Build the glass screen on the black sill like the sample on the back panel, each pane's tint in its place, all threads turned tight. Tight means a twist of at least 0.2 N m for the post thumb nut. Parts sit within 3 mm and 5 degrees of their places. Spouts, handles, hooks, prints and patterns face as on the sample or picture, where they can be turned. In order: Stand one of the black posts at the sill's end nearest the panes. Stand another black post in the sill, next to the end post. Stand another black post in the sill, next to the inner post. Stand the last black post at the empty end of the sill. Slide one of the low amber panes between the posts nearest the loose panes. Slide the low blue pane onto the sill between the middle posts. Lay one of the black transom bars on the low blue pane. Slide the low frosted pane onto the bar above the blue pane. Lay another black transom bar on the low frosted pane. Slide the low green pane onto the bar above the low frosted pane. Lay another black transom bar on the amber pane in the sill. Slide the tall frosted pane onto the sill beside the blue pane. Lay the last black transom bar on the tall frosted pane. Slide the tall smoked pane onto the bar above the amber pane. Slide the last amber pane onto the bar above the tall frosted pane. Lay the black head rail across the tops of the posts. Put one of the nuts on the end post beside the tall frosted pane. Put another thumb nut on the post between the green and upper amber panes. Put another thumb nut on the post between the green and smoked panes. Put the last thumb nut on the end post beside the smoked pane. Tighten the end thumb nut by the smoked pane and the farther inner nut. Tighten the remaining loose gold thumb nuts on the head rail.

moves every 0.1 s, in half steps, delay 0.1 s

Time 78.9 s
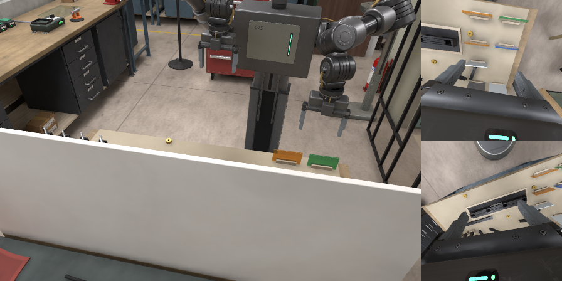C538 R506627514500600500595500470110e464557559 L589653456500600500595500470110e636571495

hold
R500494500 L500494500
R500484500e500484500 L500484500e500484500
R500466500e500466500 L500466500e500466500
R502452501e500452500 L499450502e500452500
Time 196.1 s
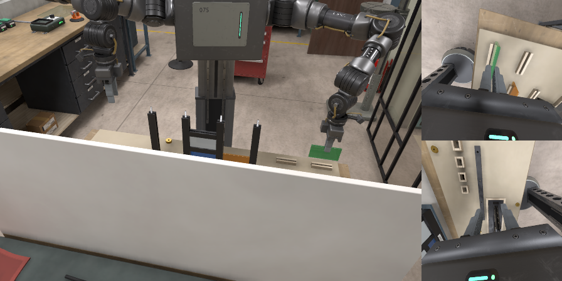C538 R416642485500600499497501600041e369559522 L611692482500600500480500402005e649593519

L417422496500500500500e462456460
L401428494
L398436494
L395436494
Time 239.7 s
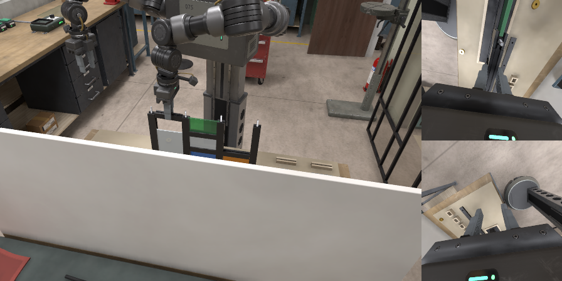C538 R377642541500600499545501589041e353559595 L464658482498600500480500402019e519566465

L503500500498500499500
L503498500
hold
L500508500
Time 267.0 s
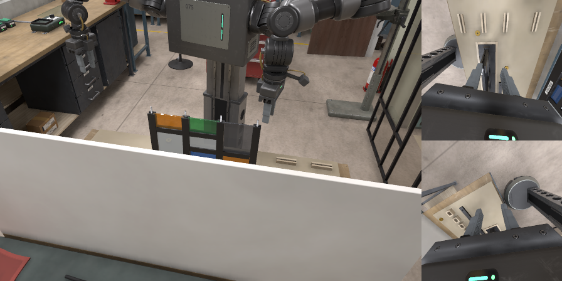C538 R377642541500600499545501589041e353559595 L547642458499600500456500410040e603554473

L500498500498500499500
hold
L500500500
hold
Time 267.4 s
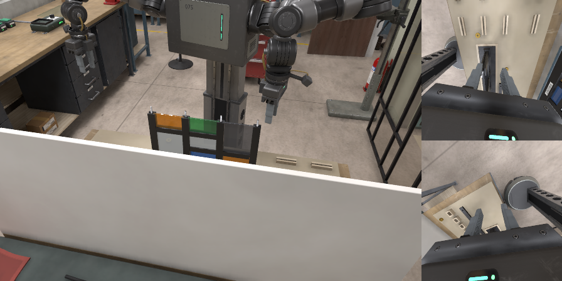C538 R377642541500600499545501589041e353559595 L548642458500600500456500410040e604555473

B500500503
B500500511
B500500523
R501500498 L502500501 B500500536
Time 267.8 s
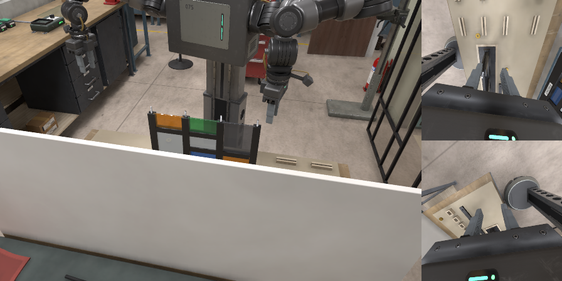C538 R377642540500600499544501590041e353559594 L549642458500600500457500410040e605555474

B500500548
R505498496 L507500501 B500500558
B500500566
B500500573
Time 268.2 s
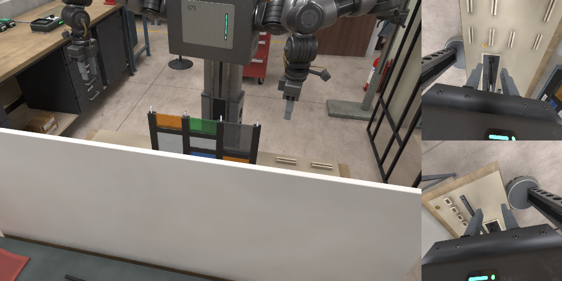C538 R385642523500600499532501595041e354559574 L566642465500600500469500405040e620555488

B500500577
R500500500 B500500580
L502500501 B500500581
B500500580
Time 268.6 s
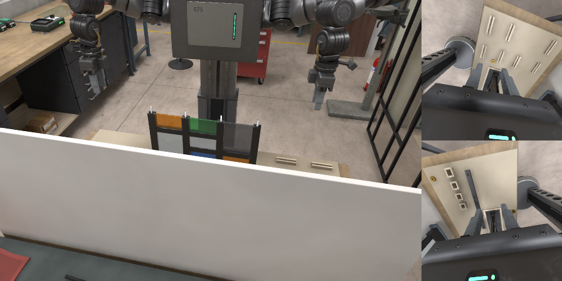C538 R403642498500600500510500599041e362559540 L592642480500600500490500400040e640555515

B500500577
B500500571
B500500564
B500500554
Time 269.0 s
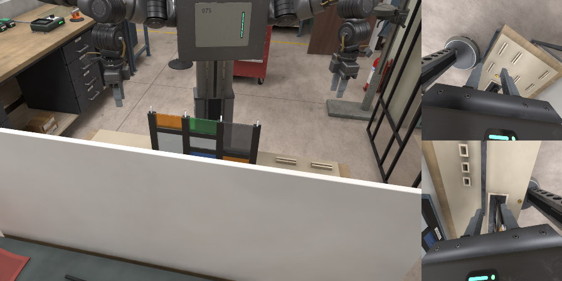C538 R427642477500600500488500599041e377559509 L615642502500600500513500401040e653555546

L496498499 B500500544
R497500500 B500500533
R496500502 L497500498 B500500521
hold
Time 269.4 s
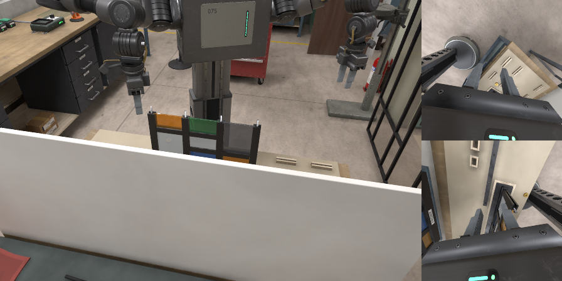C538 R443642467500600500475500597041e389559492 L626642517500600500526500403040e658555566

R496500502 L497500498
hold
hold
hold
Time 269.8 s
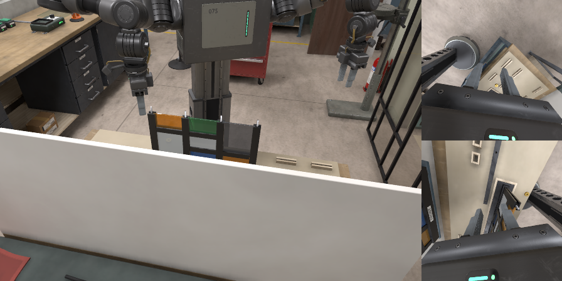C538 R444642467500600499473501596041e390559491 L627642519500600500527500404040e658555568

hold
hold
hold
hold
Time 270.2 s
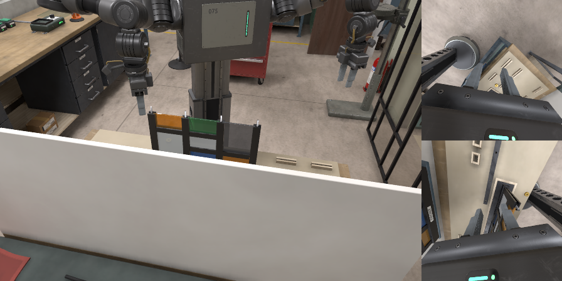C538 R444642467500600499474501596041e390559491 L627642519500600500527500404040e658555568

R490516500500506500507
R479534501500512500500
R463560502500522500500
R452580500500530500500
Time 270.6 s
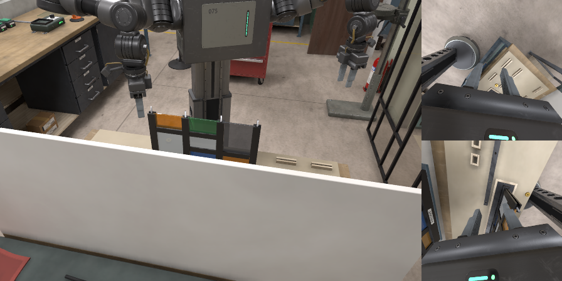C538 R442645467500600500477500597048e388561491 L627642519500600500527500404040e658555567

R443598501500534500500
R444606500500534500500e469560511
R450612502500530500500e473564509
R459614501500526500500e478572506
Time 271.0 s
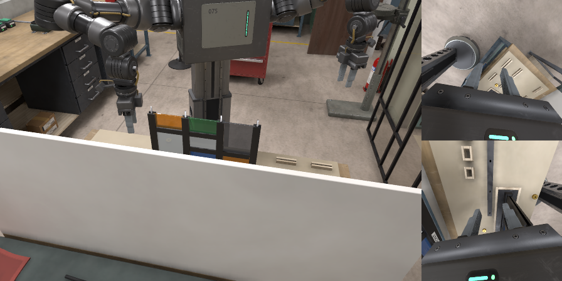C538 R433662467500600500497500600048e382572493 L626642518500600500527500404040e658555568

R466616501500520500500e482582504
R470616499500518500500e490576500
R474614500500514500500e493578499
R479604501498512499500
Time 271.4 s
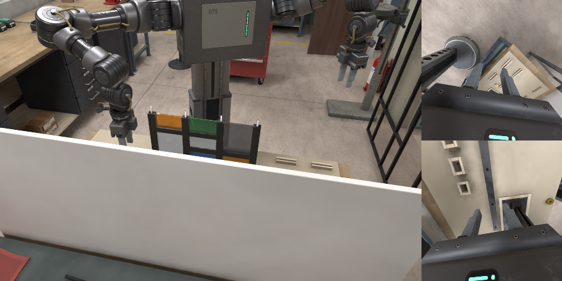C538 R426684467500600501512499599048e379587493 L627642519500600500527500404040e658555568

R486584502498510499500
R490554500
R497528500
hold
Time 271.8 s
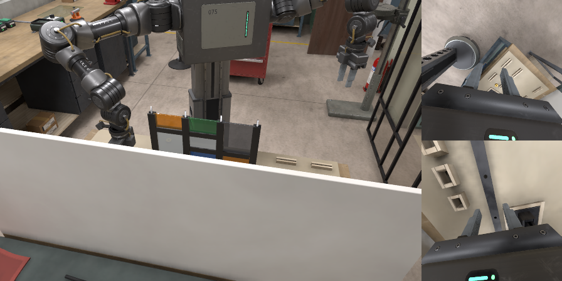C538 R422701467500600500519500598048e379596493 L626642518500600500527500404040e658555568

hold
R500500500
hold
R500510500
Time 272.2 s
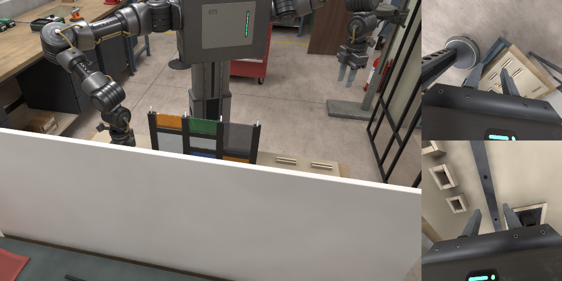C538 R422702467500600500519500598048e379597493 L627642518500600500527500404040e658555568

R500526500
R500546500499502502500
R501560498
R500560500
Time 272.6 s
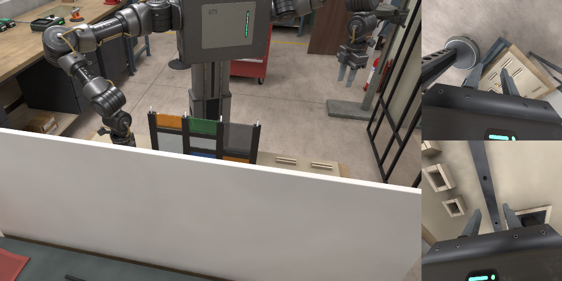C538 R422708467500600500520500598048e380599492 L627642519500600500527500404040e658555568

R500548500
R500530500
hold
R500502500500500500500
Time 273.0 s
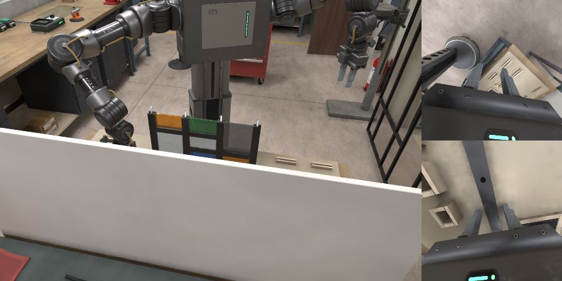C538 R422716467500600500520500598048e383604490 L627642518500600500527500404040e658555568

hold
R500500500500500500460
R500500500500500500460
R500500500500500500460
R500500500500500500461
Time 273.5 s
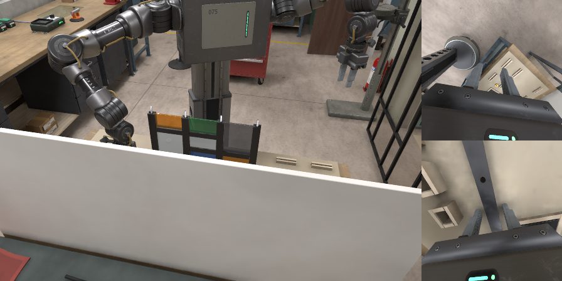C538 R422716467500600500520500598039e383605490 L627642518500600500527500404040e658555568

hold
hold
R502490501
R503472500
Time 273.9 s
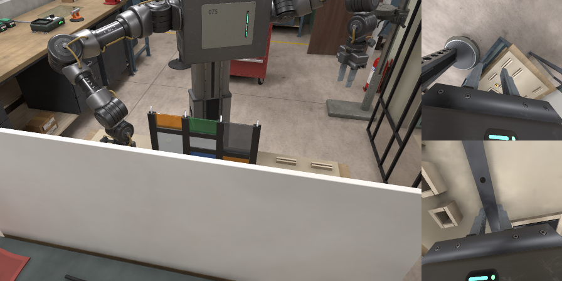C538 R422716467500600500520500598026e383605489 L627642519500600500527500404040e658555568

R515448497e494468501
R532424492e505458491
R553406491
R568400487
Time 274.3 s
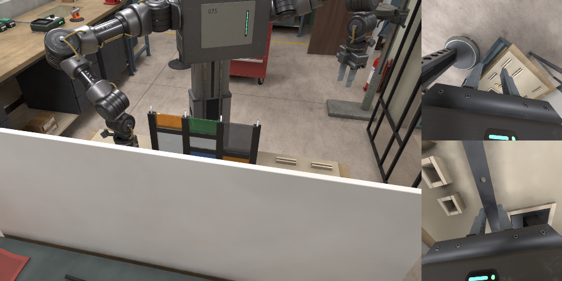C538 R426706466500600499520501598026e383600489 L626642518500600500527500404040e658555567

R578400485
R582404483
R579406486e551448461
R578406487e551444464
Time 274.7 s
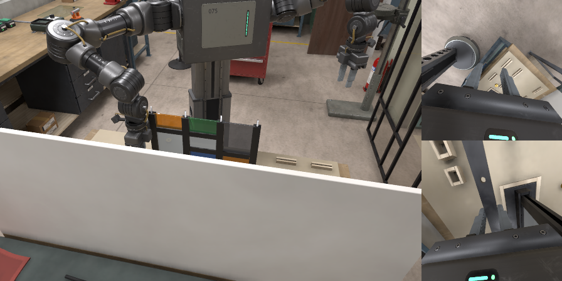C538 R440688463500600500520500598026e389592484 L627642518500600500527500404040e658555567

R580404489e554442466
R582404493e563432468
R580404499e565416475
R578406505e565414482
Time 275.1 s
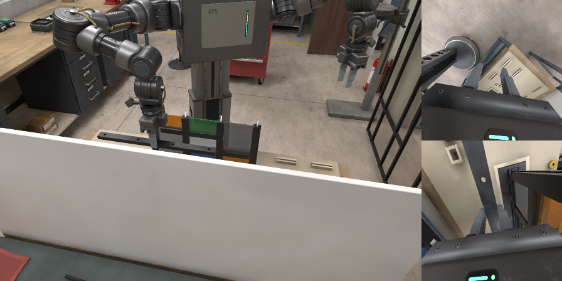C538 R455670461500600500520500598026e400581477 L626642518500600500527500404040e658555567

R577404515e566408490
R574406525e564414496
R577412535e564424499
R585426541e568440497
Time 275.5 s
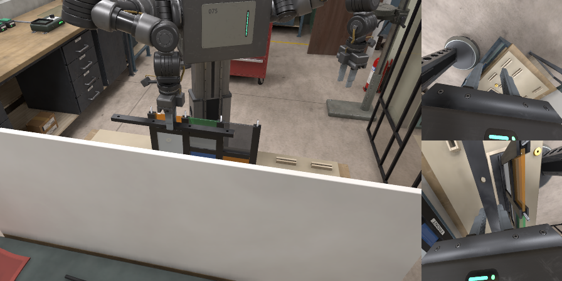C538 R470653464499600500520501598026e412564474 L627642518500600500527500404040e658555567

R590446545e579454493
R594470545e588468488
R586488542e582482486
R565498533e564492489
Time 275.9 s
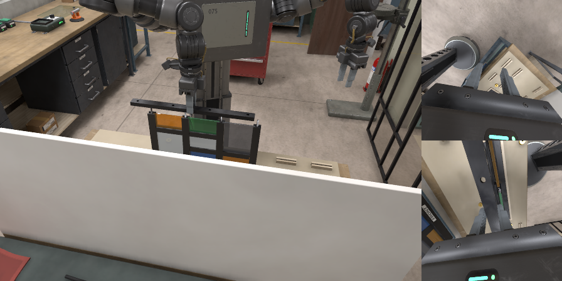C538 R487644472499600499520501598026e427554473 L627642518500600500527500404040e658555567

R538498520e538496494
R515498509e517498498
Re504498501
hold
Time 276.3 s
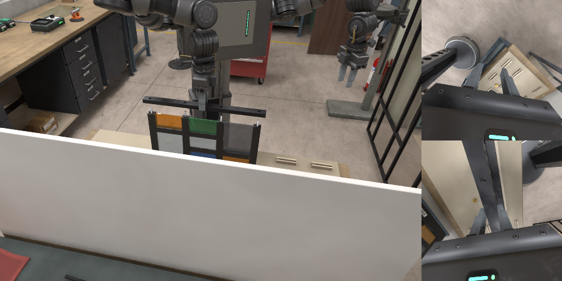C538 R494644476500600500520500598026e437553471 L627642518500600500527500404040e658555567

hold
R502508501
R503520502
R500526503
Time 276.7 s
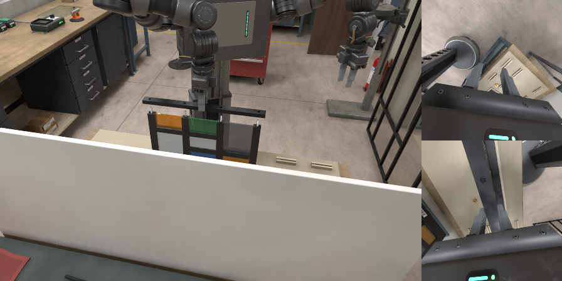C538 R494645476500600500520500598026e436553471 L627642518500600500527500404040e658555568

R500522500
R498520499
R500518500
R499518502
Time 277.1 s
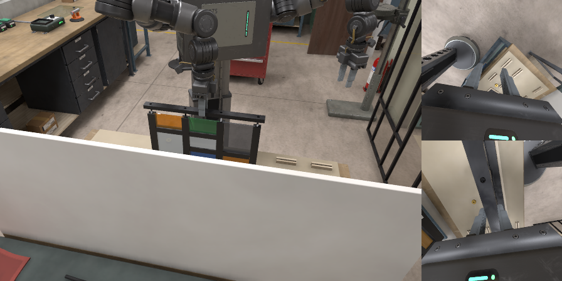C538 R494650476500600500520500598026e438557469 L627642518500600500527500404040e658555568

R500518503
R499518502
R500518500
hold
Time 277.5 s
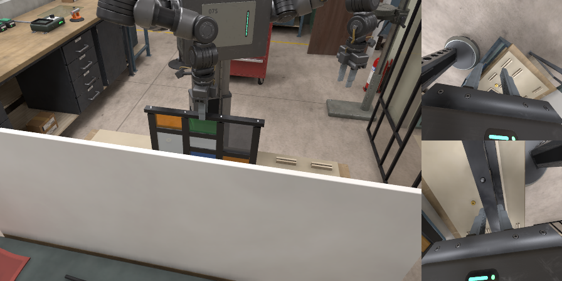C538 R494654476500600500520500598026e438560468 L627642518500600500527500404040e658555568

hold
hold
R500502503500500500518
hold
hold
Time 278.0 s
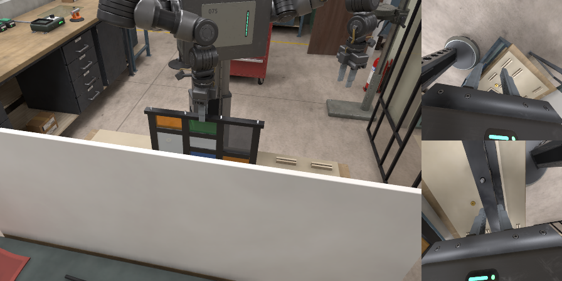C538 R494655476500600500520500598026e439561468 L627642518500600500527500404040e658555568

hold
R498500499
hold
R500488500
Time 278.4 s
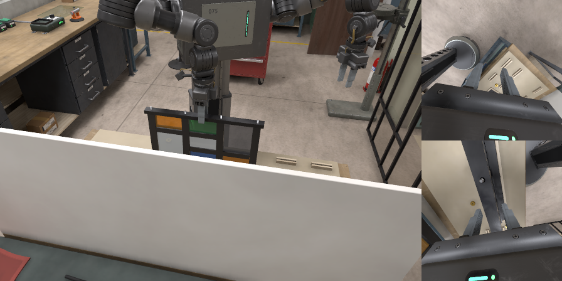C538 R494655476500600500520500598044e439562468 L627642518500600500527500404040e658555568

R500472500e495474509
R485454493e476462517
R458446485
R427454473500502500503
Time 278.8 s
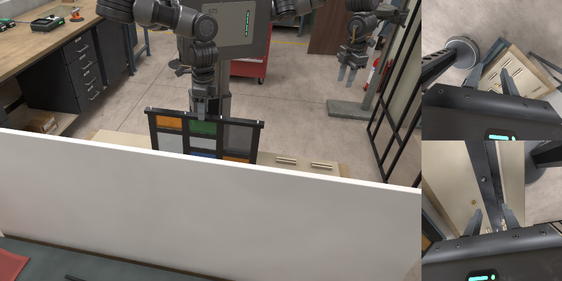C538 R493651476500600500520500598044e437558469 L627642518500600500527500404040e658555567

R399476464
R384500457
R382518456e393528530
R389530457e400534531
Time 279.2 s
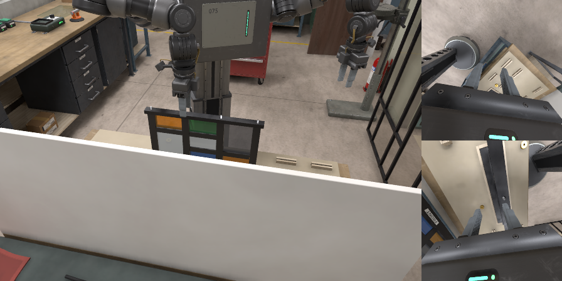C538 R476645470500600500521500598047e419557474 L627642519500600500527500404040e658555567

R391540458e409536533
R394546460
R396554462
R396558462
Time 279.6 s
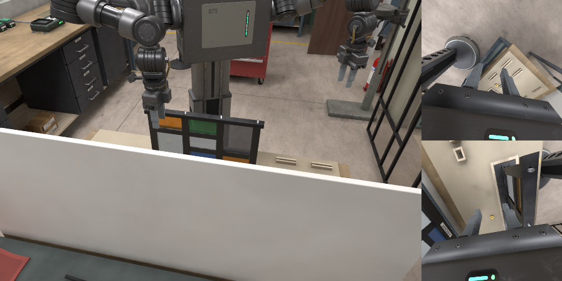C538 R455652461500600500521500598047e401564481 L627642519500600500527500404040e658555568

R396560462
R396558462
R398558461e454536530
R398558461e461532528
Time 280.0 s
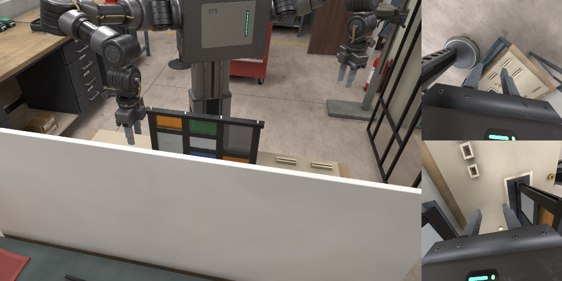C538 R435663454500600500521500598047e389573486 L626642518500600500527500404040e658555568

R397558460e471532521
R397558460e472540519
R397558460e479542514
R397558460e485546509
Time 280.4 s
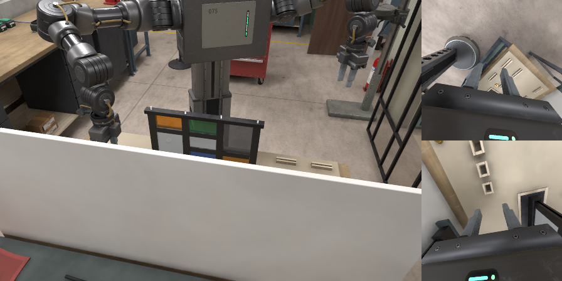C538 R416674447500600500520500598047e382580491 L627642519500600500527500404040e658555568

R400558460e493548502
R398558461e500550497
R398558461e507546491
R400558460
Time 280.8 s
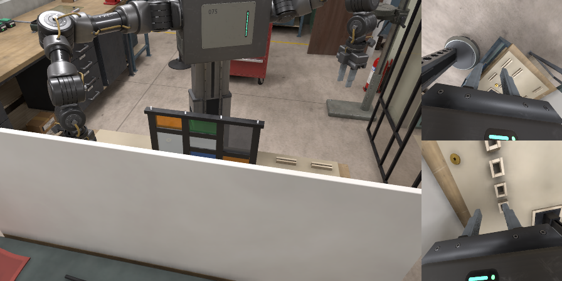C538 R396686440500600500521500598047e380589492 L627642518500600500527500404040e658555568

R401558458
R402558459
R407558460500500500500
R422548467
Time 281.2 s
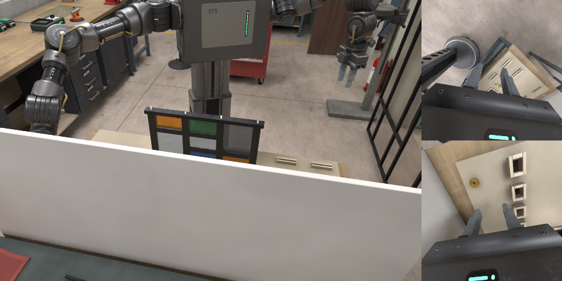C538 R376697432500600500521500598047e386598486 L626642519500600500527500404040e658555568

R441536474
R468520483e557568476
Re531540489
hold
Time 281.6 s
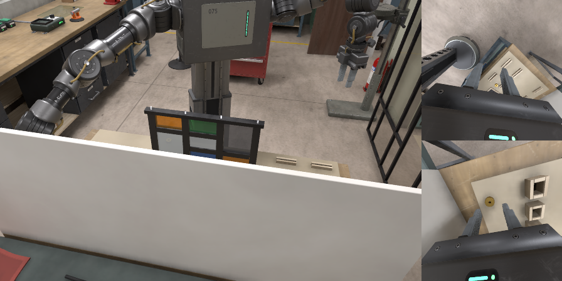C538 R364704428500600501521499598047e400613479 L627642518500600500527500404040e658555567

R501500498
hold
hold
R501516498
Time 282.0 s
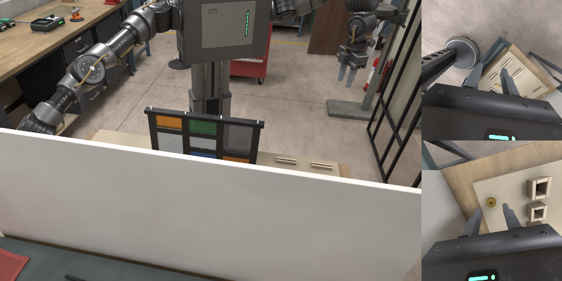C538 R363704427500600500520500598047e401615478 L627642519500600500527500404040e658555568

R501532498
R498548499
R500552497
R498546499
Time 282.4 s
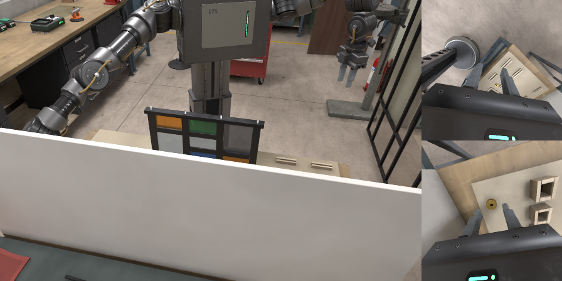C538 R363709427500600500521500598047e403620478 L627642519500600500527500404040e658555568

R501534498
R500518500
R500508500
hold
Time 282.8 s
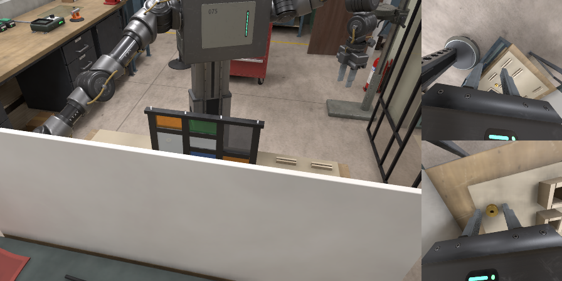C538 R363716427500600501520499598047e405628481 L626642518500600500527500404040e658555568

R500500500498498499460
R500500500498498499460
R500500500500500500460
R500500500500500500461
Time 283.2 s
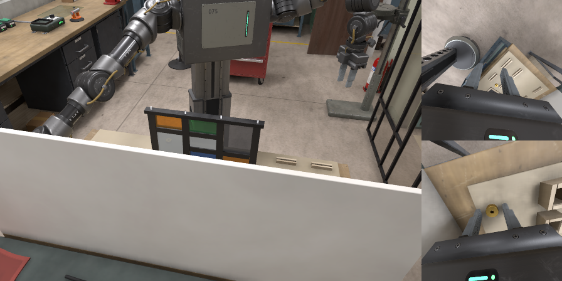C538 R363717427500600500520500598039e405628481 L627642518500600500527500404040e658555568

hold
R500500500500500500500
R500496500
R502482501
